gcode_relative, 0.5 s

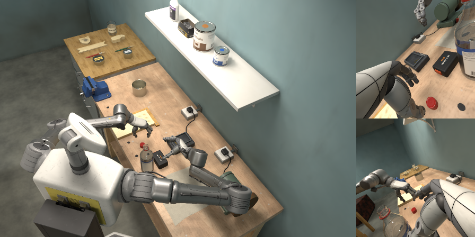R 487 -207 218, -15 84 -53, 98 20 4, 103, tips 9 -8 133, 25 110 136, 7 111 135, -11 111 131. L 621 -22 106, -2 -2 -100, -41 91 -1, 57, tips 13 -14 134, 25 -87 136, 7 -87 135, -11 -43 71. Camera -466 -483 1566, 65 14 -74, 25 -97 3

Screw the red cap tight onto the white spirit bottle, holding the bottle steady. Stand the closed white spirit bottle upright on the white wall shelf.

T1 G91 G1 X-9.6 Y17.2 Z-26.2 A-2.2 B1.0 C-0.9 S102.7
T2 G91 G1 X0.2 Y-1.4 Z-32.7 A1.1 B-1.1 C0.3 S57.1
